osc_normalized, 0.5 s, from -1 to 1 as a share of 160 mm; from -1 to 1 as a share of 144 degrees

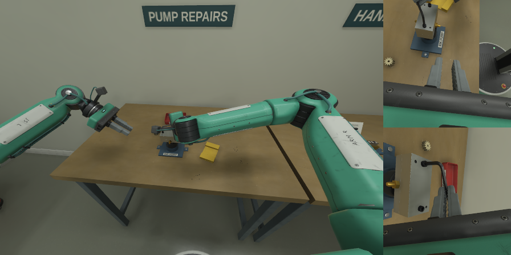R 622 35 964, 82 28 -49, 46 16 87, 4. L 568 215 986, -14 -74 -65, -98 18 -1, 18. Camera 141 -7 1319, 78 -8 -62, -9 -100 0

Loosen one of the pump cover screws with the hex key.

[0.067, 0.024, 0.000, -0.001, 0.001, 0.087, 0.99, 0.000, -0.002, 0.000, 0.000, 0.000, 0.000, 0.68]
